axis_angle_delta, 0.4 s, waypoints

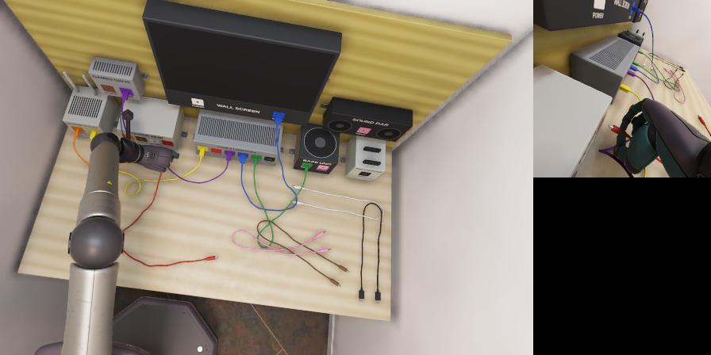R 716 2 50, 28 0 -96, -2 -100 0, 0, tips 18 36 106, 19 56 108, 7 45 62, -10 44 55, -22 42 50. Base. Camera 310 -265 1158, 33 -6 -94, 12 -99 11

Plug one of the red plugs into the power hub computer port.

position: 1.0 0.0 -0.1; rotation: 0.10 0.99 -0.08 1.3; thumb: 0.1 0.9 -0.5; index: 0.1 -0.9 -0.6; middle: 0.0 0.0 0.0; ring: 0.0 0.0 0.0; little: 0.1 0.0 0.1
base: 0.0 0.0 0.0
